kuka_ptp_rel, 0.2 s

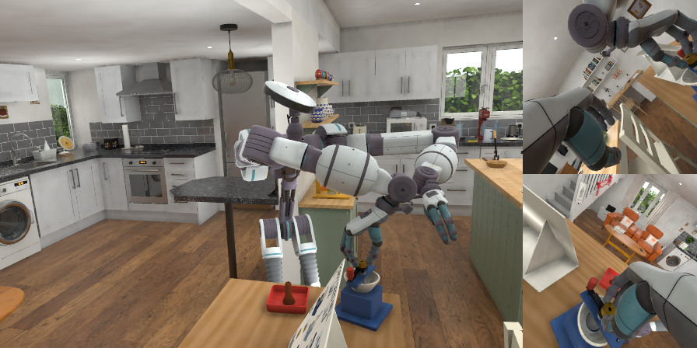R joints 126 6 -114 77 -75 108 -5, 722 27 179, 2 0 -100, -33 -94 -1, 21, tips 20 37 152, 34 79 154, 9 78 153. L joints 125 73 -113 123 17 -37 62, 744 300 228, 57 7 -82, -75 44 -49, 45, tips 22 -25 153, 34 -91 154, 9 -91 155. Torso joints 482. Base. Camera 1728 -460 691, -96 18 -20, 19 98 -5

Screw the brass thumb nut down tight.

R: PTP_REL {A1 -0.79, A2 -0.64, A3 -1.28, A4 -7.15, A5 12.79, A6 -0.25, A7 17.12}
R: GRIP(6.2)
L: PTP_REL {A1 -0.04, A2 0.10, A3 -0.01, A4 0.09, A5 -0.08, A6 0.01, A7 0.03}
L: GRIP(45.6)
